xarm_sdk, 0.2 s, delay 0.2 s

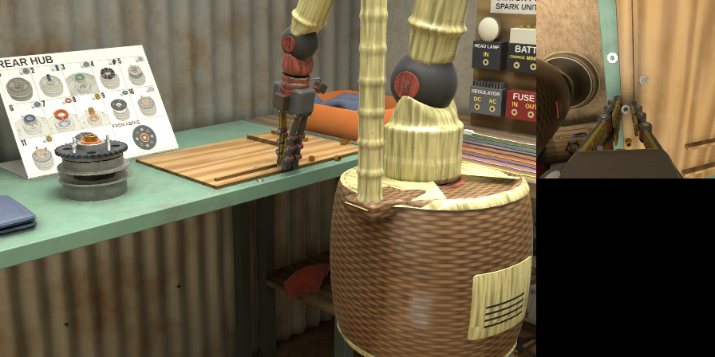R 391 69 872, 17 2 -99, 98 11 17, 18. Base. Camera -975 1071 1306, 79 -55 -27, -57 -82 -1
arm.set_servo_cartesian([391.4, 68.8, 871.6, 170.1, 0.1, 96.5])
arm.set_gripper_position(118)
base.move(0.0, 0.0, 0.0)

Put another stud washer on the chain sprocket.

arm.set_servo_cartesian([392.8, 75.0, 886.6, 170.1, 0.0, 96.5])
arm.set_gripper_position(112)
